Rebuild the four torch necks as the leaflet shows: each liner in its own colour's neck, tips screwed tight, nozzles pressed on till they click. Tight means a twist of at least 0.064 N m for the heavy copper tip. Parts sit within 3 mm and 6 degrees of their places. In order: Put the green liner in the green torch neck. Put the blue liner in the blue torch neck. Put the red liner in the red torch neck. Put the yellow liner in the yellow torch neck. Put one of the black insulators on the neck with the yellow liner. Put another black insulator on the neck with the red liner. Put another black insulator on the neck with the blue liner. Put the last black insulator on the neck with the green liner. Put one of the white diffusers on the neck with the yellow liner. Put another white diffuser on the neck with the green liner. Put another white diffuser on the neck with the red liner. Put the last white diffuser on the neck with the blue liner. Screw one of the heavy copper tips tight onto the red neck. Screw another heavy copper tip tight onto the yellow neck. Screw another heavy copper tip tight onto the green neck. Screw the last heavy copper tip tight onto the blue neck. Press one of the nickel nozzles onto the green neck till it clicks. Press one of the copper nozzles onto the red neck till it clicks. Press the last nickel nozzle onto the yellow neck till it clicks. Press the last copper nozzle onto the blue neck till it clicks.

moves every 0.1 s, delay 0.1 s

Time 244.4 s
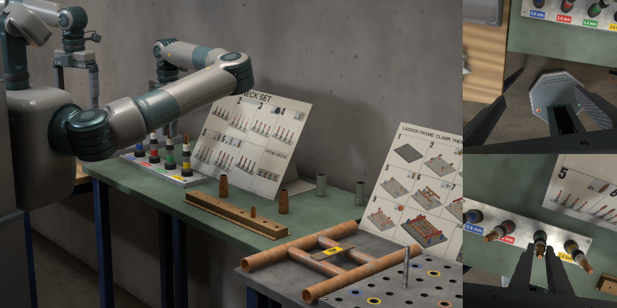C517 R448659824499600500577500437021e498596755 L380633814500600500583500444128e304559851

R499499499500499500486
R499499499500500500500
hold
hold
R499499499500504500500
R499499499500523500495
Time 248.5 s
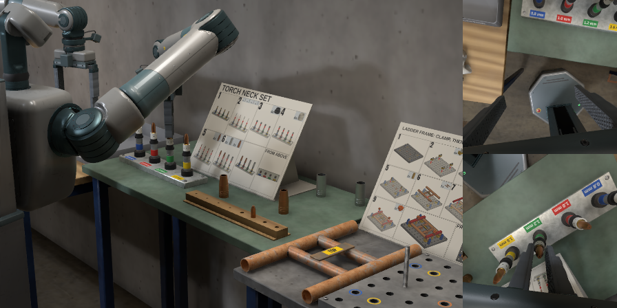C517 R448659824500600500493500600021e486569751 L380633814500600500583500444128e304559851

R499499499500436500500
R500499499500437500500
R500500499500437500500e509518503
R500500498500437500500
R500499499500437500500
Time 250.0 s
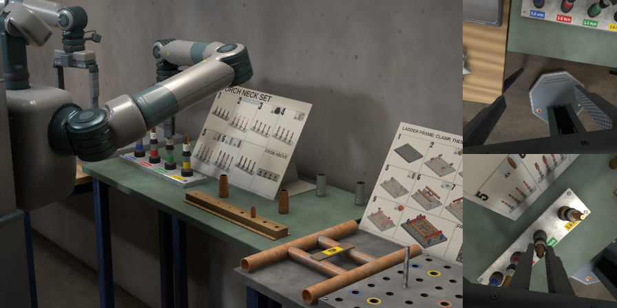C517 R448659824500600500485500401021e496591754 L380633814500600500583500444128e304559851

R500500499500436500500
R499499499500436500500
R499499499500436500500
R500499499500437499500e501512504
R500500499500440499500
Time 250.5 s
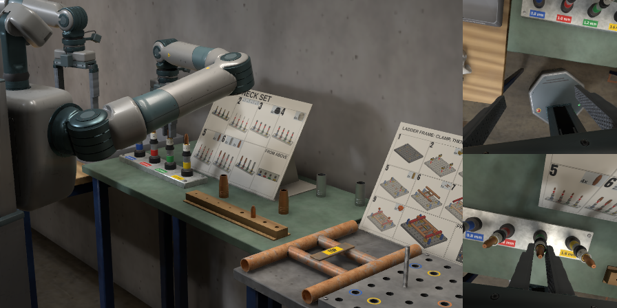C517 R448659824500600500574500432021e498597755 L380633814500600500583500444128e304559851

R499499499500458499500
R499499499500479500500
hold
R500499499500499500479
hold
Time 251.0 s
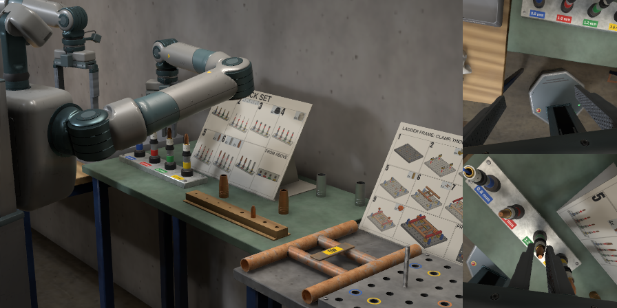C517 R448659824500600500598500482021e498600756 L380633814500600500583500444128e304559851

hold
hold
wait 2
R499500499500522500500
R499500499500544500500e498491499
R499500499500559500500
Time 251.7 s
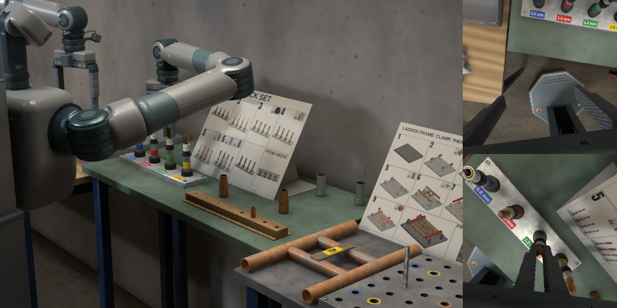C517 R448659824500600500597500476012e498600756 L380633814500600500583500444128e304559851

R499500499500562500500
R499500499500563500500
R499500499500563500500e497489499
R499500499500563500500
R499500499500563500500
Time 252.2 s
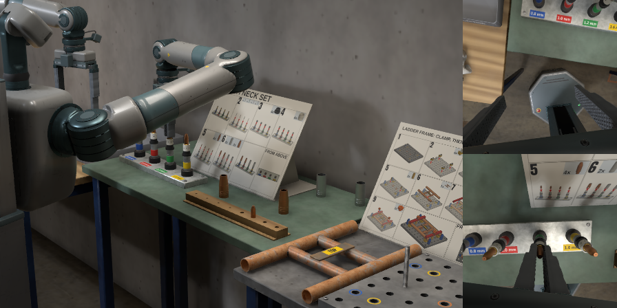C517 R448659824500600500539500408012e497594755 L380633813500600500583500444128e304559851

R499500499500564500500
R499500499501564500500e496487498
R499500499501564500500
R499500499500563500500
R499500499500563500500e495486499
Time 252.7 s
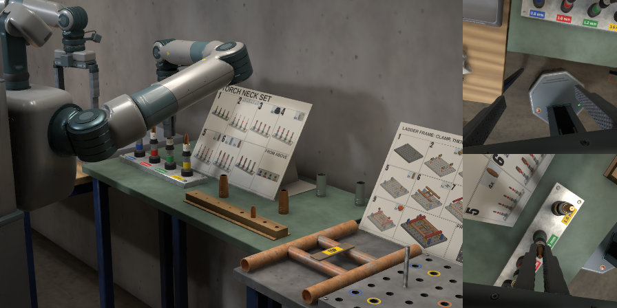C517 R448659824500600500445500416012e496588754 L380633813500600500583500444128e304559851

R499500500501563500500
R499500500501564500500
R499500500500564500500e493485499
R500500500500563500500
R500500500501563500500
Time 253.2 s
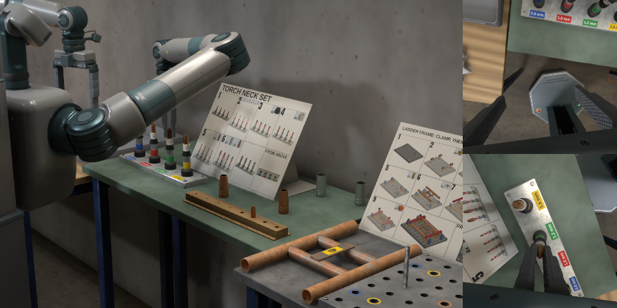C517 R448659823500600500400500498012e493582753 L380633813500600500583500444128e304559851

R500500500501563500500
R500500500500564500500e490482499
R500500500500564500500
R500500500500564499500
R500500500500563499500
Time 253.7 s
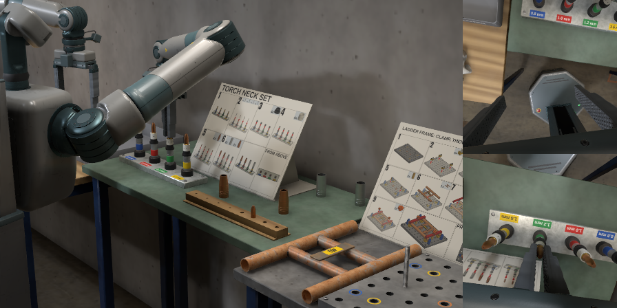C517 R447659824499600500442500582012e489574752 L380633813500600500583500445128e304559851

R500500499500563500500
R500499499500564500500
R499499499500560500500e484480501
R499499499500543500500
hold
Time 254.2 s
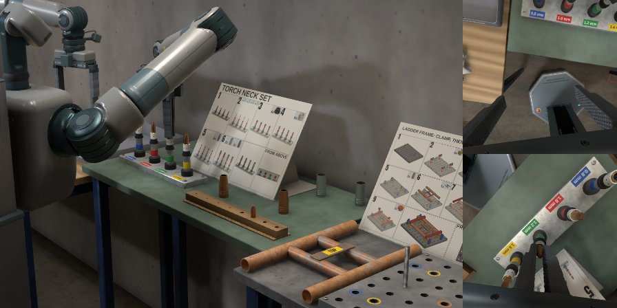C517 R448660824500600500533500594012e484565751 L380633814500600500583500445128e304559851

hold
R500499499
hold
R500499499500500500514
hold
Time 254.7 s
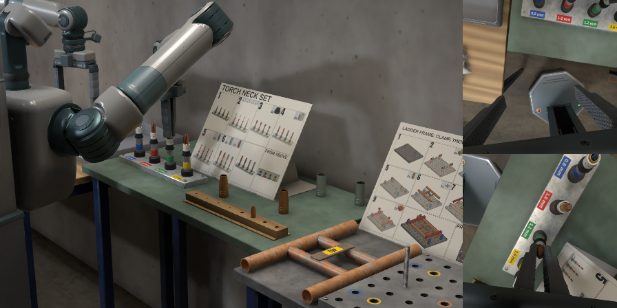C517 R447660824500600500551500586012e482563751 L380633814500600500583500444128e304559851

hold
hold
R500497499
R500489499500495500500
R500478498501489499500
R501462495501480499500
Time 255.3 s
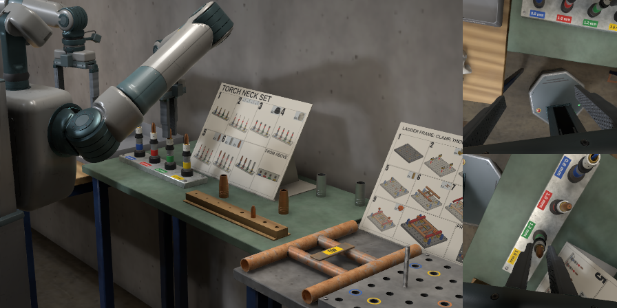C517 R448659824500600500549501587026e482563751 L380633814500600500583500444128e304559851

R504450490500472500500
R512448477500467500500
R520457464499465500500
R528472452500465500500
R531486445499465500500
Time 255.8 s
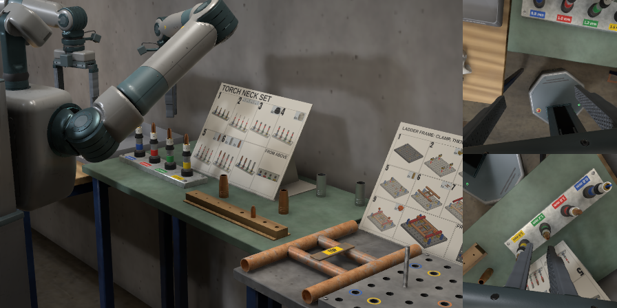C517 R451640817500600500510500599026e486560740 L379633814500600500583500444128e304559851

R532498442499464500500
R532505442499464500500e532523446
R532510443499464500500
R531513443499465500500
R530516444500465500500
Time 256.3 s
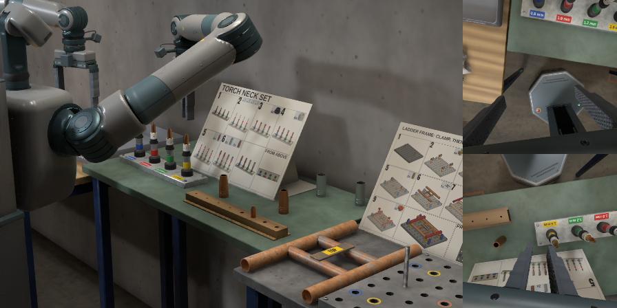C517 R465638793500600500457500590026e501568715 L380633813500600500583500444128e304559851

R530519444499465499500
R530520445499465499500e517537445
R530521445499465499500e513539444
R530522445499465500500e509541442
R529522445499464500500e505543443
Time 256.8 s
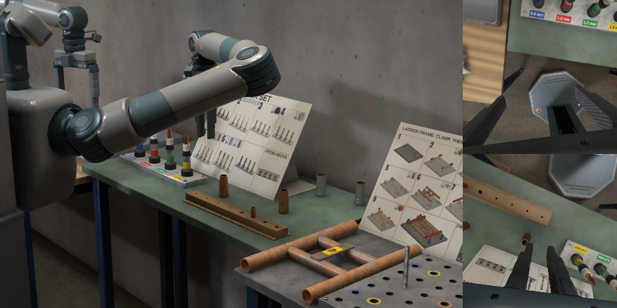C517 R479647768500600501417500555026e510585689 L380633813500600500583500444128e304559851

R530522446499464500500e501544443
R529522446499464500500
R529523446499465499500
R529523446500465499500
R529523446500465499500
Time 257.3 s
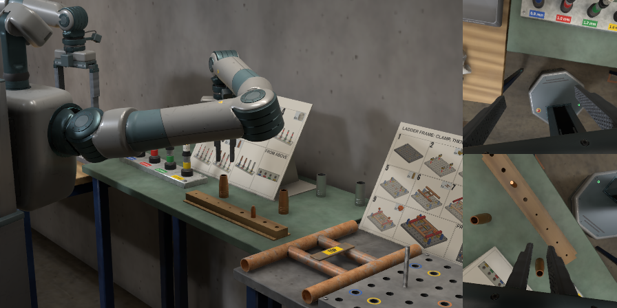C517 R493657744499600500400499503026e510605662 L380633813500600500583500444128e304559851

R529523446499464499500
R529524447499464499500
R528524451499466499500
R522522461499472500500e480532471
R514518473499480499500
